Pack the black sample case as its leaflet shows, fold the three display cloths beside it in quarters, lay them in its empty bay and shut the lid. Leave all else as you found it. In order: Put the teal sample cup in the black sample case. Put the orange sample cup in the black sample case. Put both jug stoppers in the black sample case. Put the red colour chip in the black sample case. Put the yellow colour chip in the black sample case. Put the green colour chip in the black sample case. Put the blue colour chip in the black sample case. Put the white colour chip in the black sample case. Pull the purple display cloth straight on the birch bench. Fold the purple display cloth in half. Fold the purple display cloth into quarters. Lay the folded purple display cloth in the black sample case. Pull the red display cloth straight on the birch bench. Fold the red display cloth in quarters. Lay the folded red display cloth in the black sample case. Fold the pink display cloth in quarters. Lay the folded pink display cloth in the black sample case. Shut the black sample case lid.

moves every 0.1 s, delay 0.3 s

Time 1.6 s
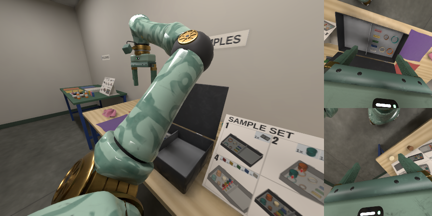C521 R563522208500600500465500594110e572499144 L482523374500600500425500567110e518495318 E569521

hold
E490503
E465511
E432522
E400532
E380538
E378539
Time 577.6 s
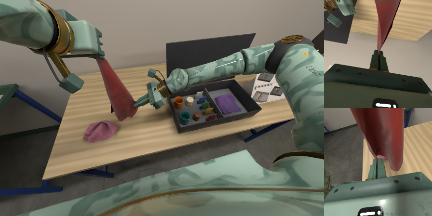C555 R473594319415549482479500598002e585537320 L456544326497570572400504492002e394490257 E486555

R513494500501499494500 L498504495493485500500
R513495500501499494500 L498504494493485499500
R513495501501500494500 L498505494493485498500
R512494501502500493500 L498506494493485497500
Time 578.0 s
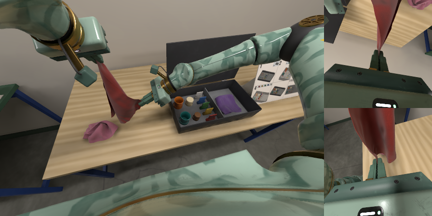C555 R479592320419556483479499598002e587528319 L455546324483577561405503470002e401486260 E486555

R512493500502500492500 L498506493494485497500
R512493499502500492500 L497506493494486496500
R511493499502500492500 L497507493494486495500
R511492499502500491500 L497508492495485495500
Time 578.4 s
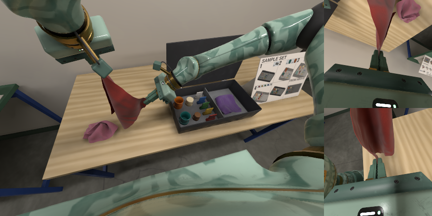C555 R484590320425564484479499598002e587518317 L454549321474584548414502449002e406485263 E486555

R511491500502500490500 L497508492495485495500
R511491499502500490500e489468489 L497508492496485494500
R511492498502500490500 L497509492496485494500
R511492498502500490500 L497509492496485494500
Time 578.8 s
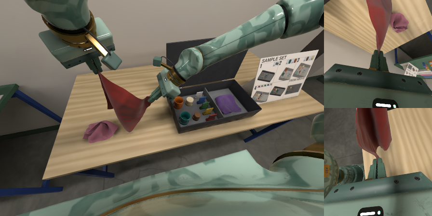C555 R489587320433573486479499598002e585507313 L453552318471589534427503431002e406487266 E486555

R511491499502500490500e493479489 L497508492495485494500
R512491499502500490500e495484491 L498509492495485494500
R511491499502500490500e496486492 L498509493496485494500
R511491499503500490500e496488492 L498509493497486494500
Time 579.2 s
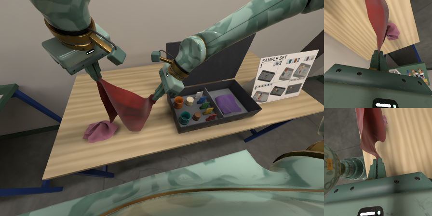C555 R494583319445583489479500598002e581495308 L452556315473594522445504417002e404490267 E486555

R510492498503499489500e496490493 L498509492497486494500
R509491498502499489500e495491494 L498509491497485494500
R508491498502500489500e493491495 L498509492497485493500
R508492498502501489500e493492496 L498509492498485493500
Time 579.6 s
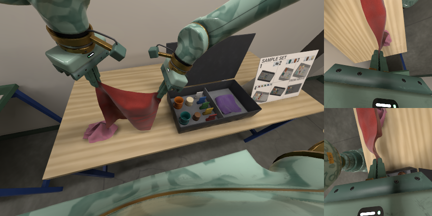C555 R499580319458590492479499598002e579490305 L451560312478597511465503407002e401494268 E486555

R507492497503500488500e491492496 L498510492498485494500
R507491497503500488500e490493497 L499510492499485494500
R506492498502500489500e490495498 L499510493500485494500
R505493498502500490500e490497499 L499509493500486494500
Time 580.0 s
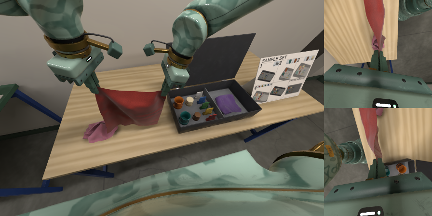C555 R503576318473596495479500598002e576487303 L450564309486599503487501401002e396499268 E486555

R504494497502500491500e490497499 L499507494500488495500
R503494497502500492500e490497499 L499506495500491496500
R503495498501500493500e492498500 L499505496500492497500
R502497499501500495500e494500501 L500504496500494497500
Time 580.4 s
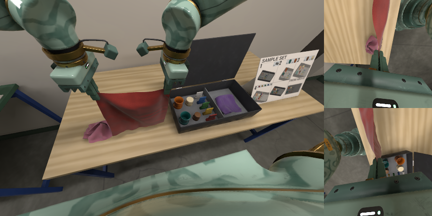C555 R505573317489599498479499598002e572484302 L449568306494600500508501400002e391504267 E486555

R501498499501500497500 L500503498500496498500
R501499499501500498500 L500502499500497499500
R501499499 L500500499
R501499499500500499500
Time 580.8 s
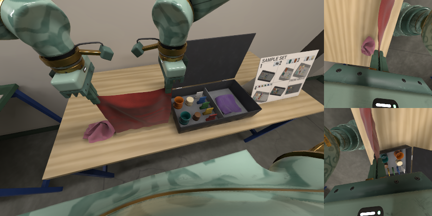C555 R506571317498600500479500598002e570484302 L449570304499600500519500402002e388507266 E486555

hold
hold
hold
hold
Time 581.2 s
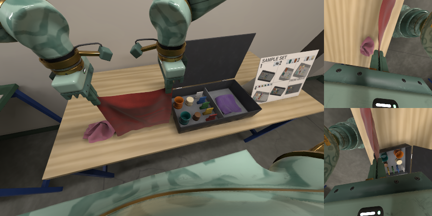C555 R506571316500600501479499598002e569483302 L449571304500600500521500402002e388507265 E486555

hold
hold
hold
hold
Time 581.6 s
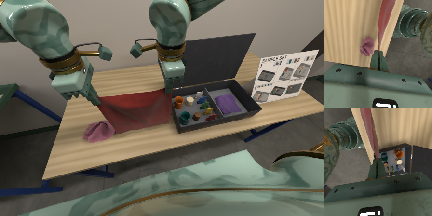C555 R506571316500600500479499598002e569483302 L449571304500600500521500402002e388507265 E486555

hold
hold
hold
hold
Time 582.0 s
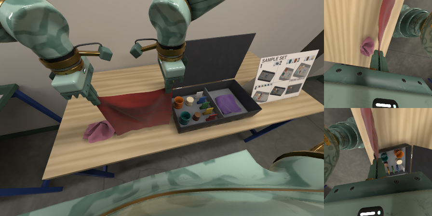C555 R506571316500600500479500598002e569483302 L449571304500600500521500402002e388507265 E486555

hold
R501501498 L500501498
R501503496 L501503496
R503506493 L502507493
R504508491 L502510490
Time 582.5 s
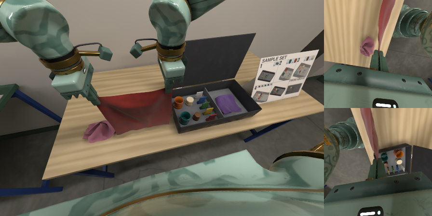C555 R506571316500600500479500598002e569483302 L449571304500600500521500402002e388507265 E486555

R505510489 L503512487
R505511487 L504513486
R506512486499500500500 L504514485
R506512486 L504514486
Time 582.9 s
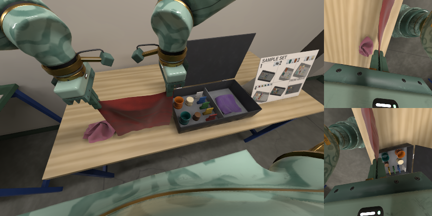C555 R508574313500600501479499598002e570484302 L449574301499600500521500402002e387509265 E486555

R505512488 L503514488
R504511491 L502513491
R502510497 L501512497500500499500
R501509504 L499511504
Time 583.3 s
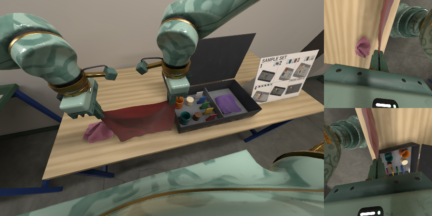C555 R510579308500600500479500598002e570485303 L451581295499600500521500402002e386512266 E486555

R498509512 L497509511
R497508516e499511510 L497508516
R496507518e501515512 L496507518
R496507518e500514511 L496507518
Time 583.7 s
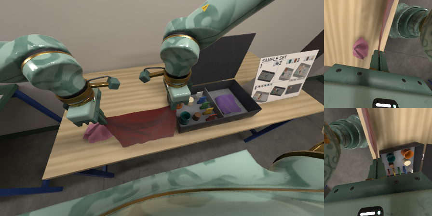C555 R511584308500600500479500598002e568487305 L451586295500600500521500402002e386515267 E486555

R496508518e499514510 L496508518
R496508518e501516511 L496508518
R496508518e500515510 L496507518
R496508518 L496507518
